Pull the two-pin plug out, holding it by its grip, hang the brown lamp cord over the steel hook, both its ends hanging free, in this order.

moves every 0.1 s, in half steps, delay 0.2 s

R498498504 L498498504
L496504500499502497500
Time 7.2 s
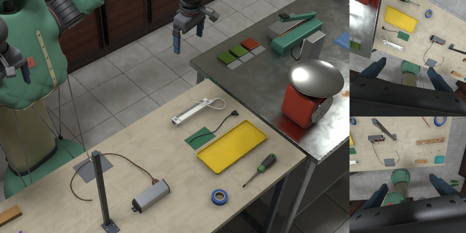C548 R390742486500600500435500424110e270726479 L518762567500600500435500424110e501727691

L492512492498506495493
L486528483495512491500
L480544471495518487494
L474558465495524482500e509508474
L470564459494528478494e508506471
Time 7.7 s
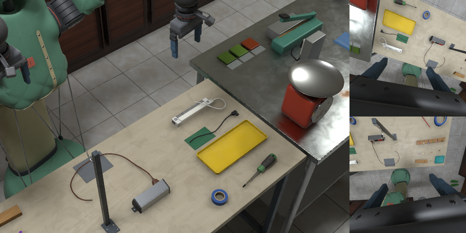C548 R390742486500600500435500424110e270726479 L515768563506600497429503429097e502729690

L470566459493530477500e509510469
R498496504 L469564460494532478494e513512466
L472562464494532478500e512512464
L472562464494532478495e512512464
L474564465496530479500e511514461
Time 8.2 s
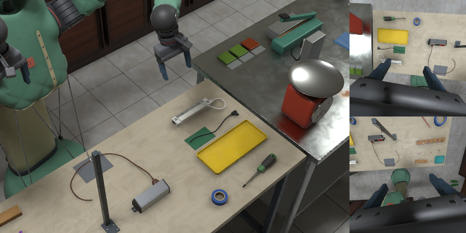C548 R390742486500600500435500424110e270726479 L508786551525596489414516451085e503730684

L474562465496530479495e512514457
L474560465496532479500e510514456
L475558467496532479494e510514458
L477560468498530480500
L477558468499530478495
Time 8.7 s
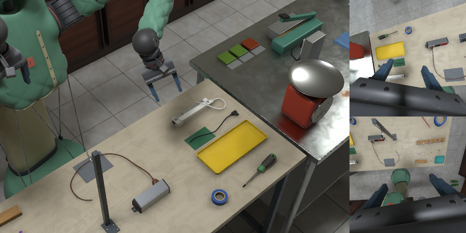C548 R390742486500600500435500424110e270726479 L501803541538589477409533476069e505732676

L477558468497530477500
L475560467497532477495
L477560468497530477500e507516449
L476562470498530475494e505518443
L476560470498528475500e506522441
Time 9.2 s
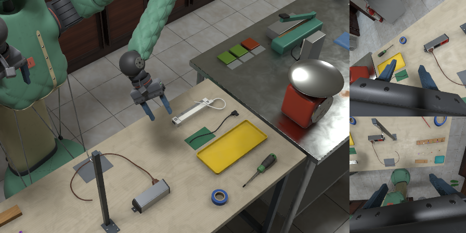C548 R390742486500600500435500424110e270726479 L495820531548580464415552501059e507736665

L474568469498528475497e507528433
L475568467499526473500
L475572467498524471500
L476578465499520467500
L475584467500516465500
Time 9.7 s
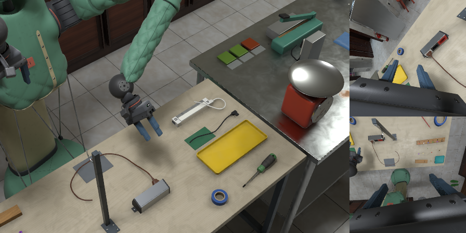C548 R390742486500600500435500424110e270726479 L488839522556566450433571520050e508741648

L475584467500508465500
L476586470501500463500
L479584473503492464500
L481580479506486466500
L483572484507482470500
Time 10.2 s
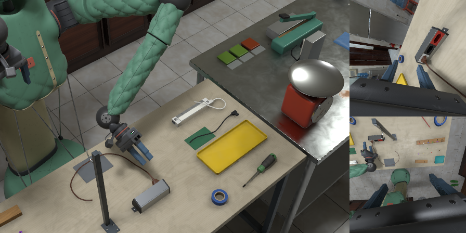C548 R390742486500600500435500424110e270726479 L483862512572546448461589525050e503754616

L488558488507482475500
L492544494506484481500
R501496507 L493528497504488486500
L497516501501492492500
hold
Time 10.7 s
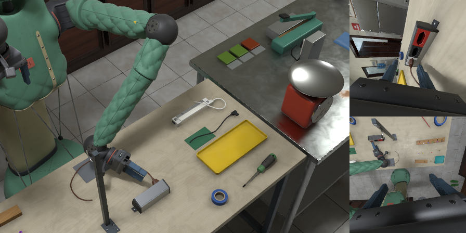C548 R390742486500600500435500424110e270726479 L479877508587532462477594526050e492767591

hold
hold
L499498502
hold
L498496504
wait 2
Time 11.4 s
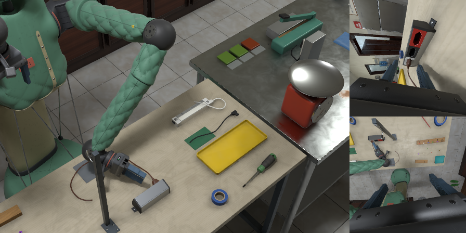C548 R390742486500600500435500424110e270726479 L479878508588531463478594526050e491768589

R498496504 L501498503500500500493
L509502504
L518506504500500500483
L529512504e514520508
L535516504
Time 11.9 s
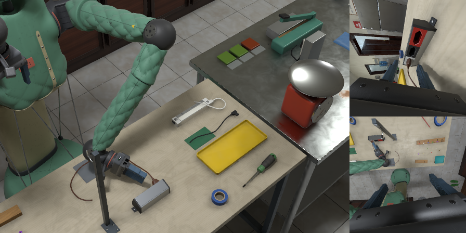C548 R390742486500600500435500424110e270726479 L481879508588531463478594526033e492768590

L535514504
L532506501
L524504500
L517502501
L510500502
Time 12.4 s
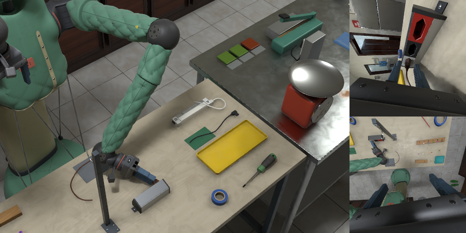C548 R390742486500600500435500424110e270726479 L490883508588531463478594526033e495771593

hold
hold
L501496503500500500467
hold
hold
hold
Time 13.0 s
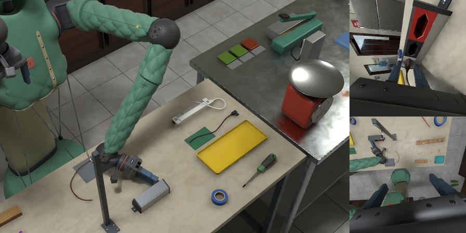C548 R390742486500600500435500424110e270726479 L491883508588531463478594526031e495771594

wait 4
L495496507
L490492513
L486490518
L481486524
L475484528
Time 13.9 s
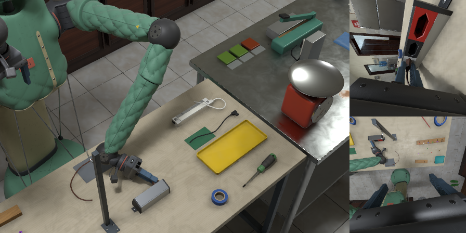C548 R390742485500600500435500424110e270726479 L491883509587531463478594526012e495770594

L474484530
L477486527
L480488526e502504501
R504500500 L483488523e505504504
L488490519
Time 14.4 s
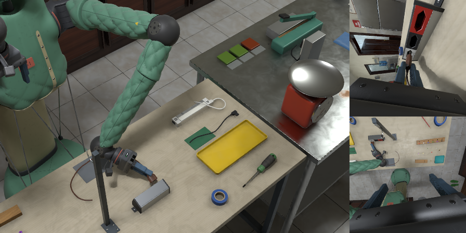C548 R389742486500600500435500424110e270726479 L485880515588531463478594526012e495767595

L493492512
hold
hold
hold
L501500503496496505500
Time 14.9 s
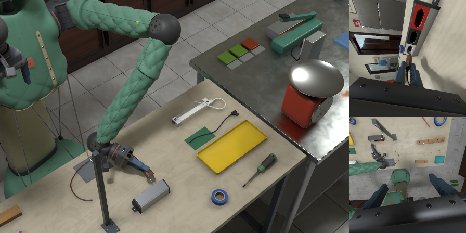C548 R390742486500600500435500424110e270726479 L483878518588531463478594526012e496767596

L500502504491494511500
L499504506483492519500
L499506506478490525500
L499508506477488527500
L498508505477486527500
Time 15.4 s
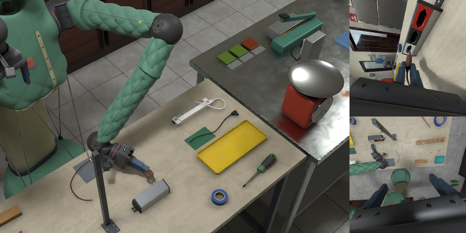C548 R390742486500600500435500424110e270726479 L483879518586537465467593516012e501770601

L498508505477486527500
L498508504477488527500e533544539
L498506504475488526500
L499508506475488526500
L498506505477488527500
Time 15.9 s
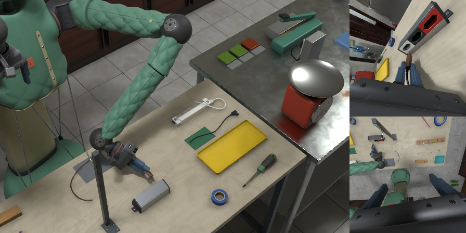C548 R390742486500600500435500424110e270726479 L482882519579551466444582491012e509780612

L496506505477488527500
L497506503475488526500
L498508504475488526500
L498506504477488527500
L497506503478488525500
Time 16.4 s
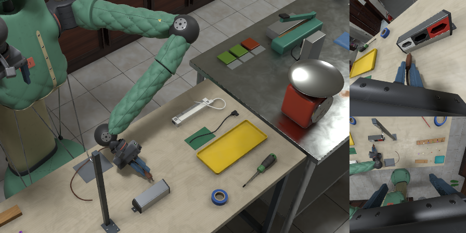C548 R390742486500600500435500424110e270726479 L482885519570561462428562468012e516789623

L498504504482490521500
L498502504486492516521
L498500504492496509500
hold
hold
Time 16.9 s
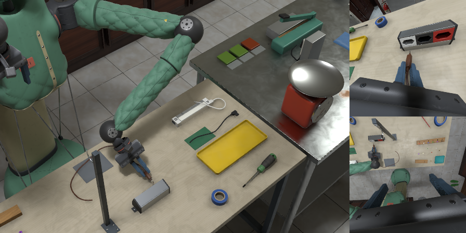C548 R390742486500600500435500424110e270726479 L481887520561567458422540452012e520796631

hold
hold
hold
hold
L497492503498498504500
L495484502499494508500
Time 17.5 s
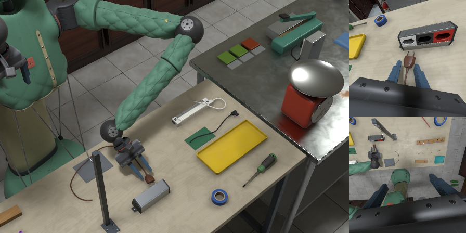C548 R390742486500600500435500424110e270726479 L481887520561567457422540452033e520796632

L489474504497488516500
L486466507497484521500
L479460513497480527500
L472460518496478529500
L469464526496476529500
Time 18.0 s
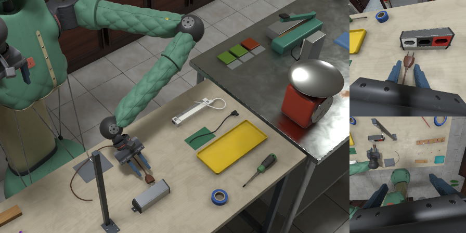C548 R390742486500600500435500424110e270726479 L479881520555574462423529443033e521795635

L467470531497474527497
L464478537499474528500
L463484540499474528500
L464490543501474527500
L463494545502472525500
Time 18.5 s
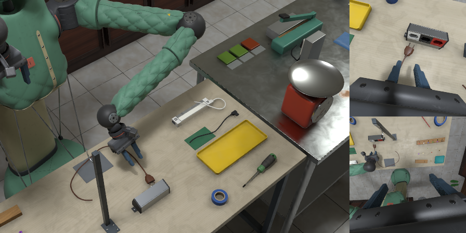C548 R390742486500600500435500424110e270726479 L470874528542586471433508426030e523797641

L460498546502472525500
L462502547504472526500
L464506548504470526500
L464508548505470524500
L465512546506470522500
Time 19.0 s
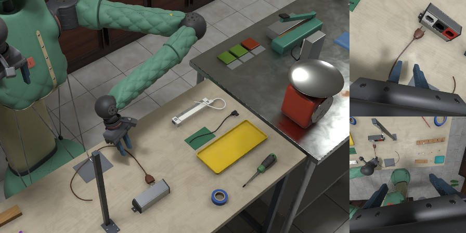C548 R390742486500600500435500424110e270726479 L460873539527595482454496411030e524803646

L465514546508470521500
L463516545508470521500
L466516542509470519500e501526512
L470518539510472517500e501526512
L474516534508476517500e501524513
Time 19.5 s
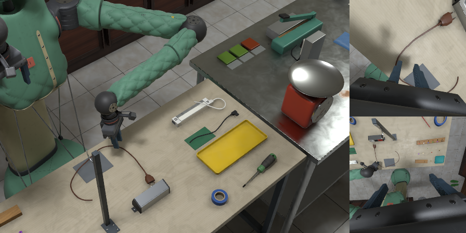C548 R390742486500600500435500424110e270726479 L450878551511599493482495402030e525811651

L479512528506482511500e501522512
L487506520505488509500
L493502510
hold
hold
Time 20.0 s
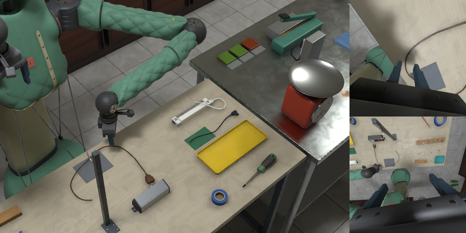C548 R390742486500600500435500424110e270726479 L445881558500600500500500400030e525815654

hold
L498504504500498500495
L496514505500496500489
L493524506498494499500
L493532506498494499500
L496532505500496500500
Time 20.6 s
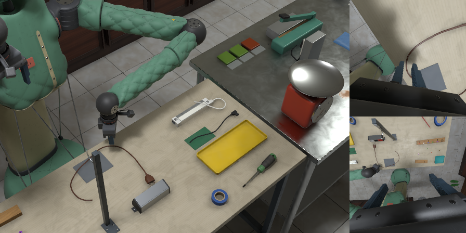C548 R390742486500600500435500424110e270726479 L444884558500600500502500400019e525817653

L497528503
L498522504
L498516504
L501508503
hold
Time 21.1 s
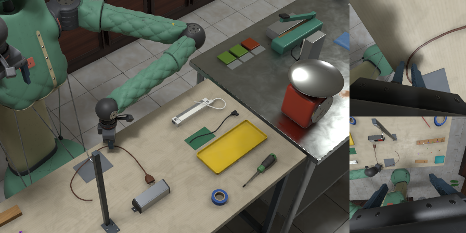C548 R390742486500600500435500424110e270726479 L443891558500600500505500400019e524821653

hold
L499498502498498499480
hold
L499498502500500500500
hold
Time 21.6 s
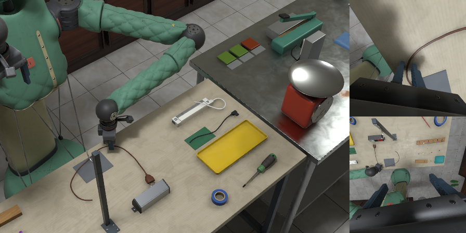C548 R390742486500600500435500424110e270726479 L443892558500600500506500400003e524822653

hold
hold
L502490501498500499500
L503480497496498498500
L505468493495496498500
L507458490492494499500
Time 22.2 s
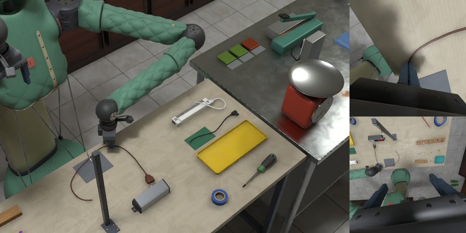C548 R390742486500600500435500424110e270726479 L443892558500600500505500400002e524822653

L508448486490494498500e502472501
L510438482488492497500
L510426476486492496500
L510418472486490496500
L509404465483488495500
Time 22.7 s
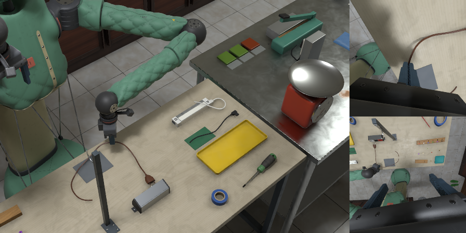C548 R390742486500600500435500424110e270726479 L446879554503600491512491401002e525813654

L508400462480488496500e500454489
L507396459480488496500e497452486
L503398458480486496500e498454484
L501396452479486497500
L501398452479488497500
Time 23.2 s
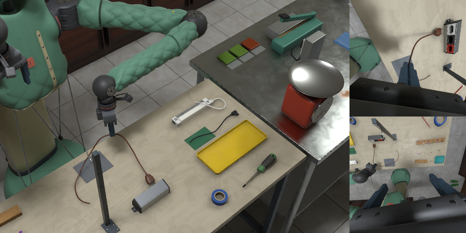C548 R390742486500600500435500424110e270726479 L448853543509597476521474406002e525800651

L498396449479488497500
L495398447478488499500
L492400444478488499500e487458464
L488404442477488499500
L486408437477488499500
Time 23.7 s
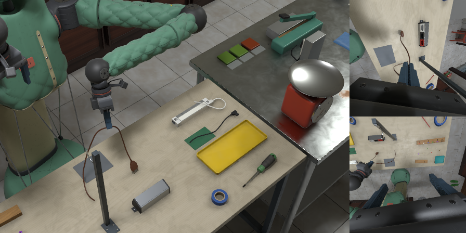C548 R390742486500600500435500424110e270726479 L448829530514591461531459414002e523791645

L481412435478490499500
L477414429478490499500
L475422428478490499500
L471434431478490501500
L470446434480492502500
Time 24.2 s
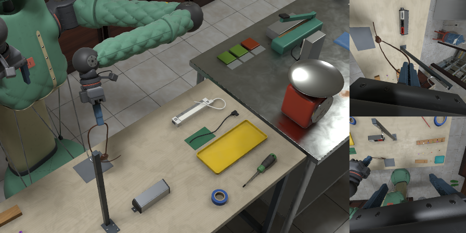C548 R390742486500600500435500424110e270726479 L443803510520581445539441429002e516778629

L468458438482492501500e473486442
L470468443485494500500
L474478454487496501500
L480484465491496500500
L484488476493496501500
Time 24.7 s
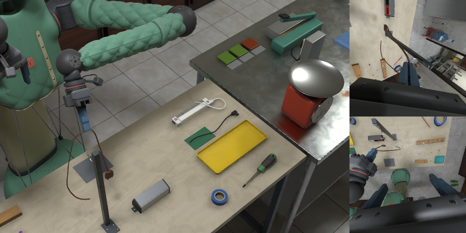C548 R390742486500600500435500424110e270726479 L435792492524571434544432442002e510774615

L489490484494498499500
L493494495
L497496501
hold
hold
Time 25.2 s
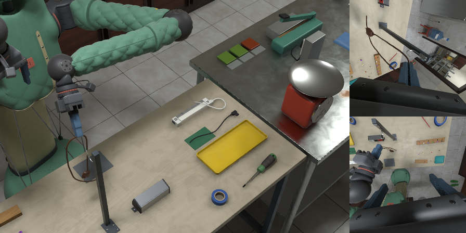C548 R390742486500600500435500424110e270726479 L432790486525568431546429446002e507773611

hold
hold
L499496506
hold
hold
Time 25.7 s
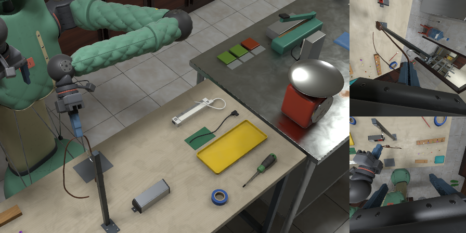C548 R390742486500600500435500424110e270726479 L432790486525568431546429446002e507773611

hold
hold
hold
hold
hold
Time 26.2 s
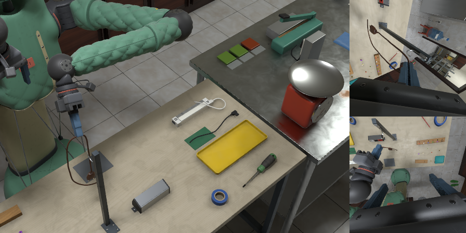C548 R390742486500600500435500424110e270726479 L432790487525568431546429446002e507773611

hold
hold
hold
hold
hold
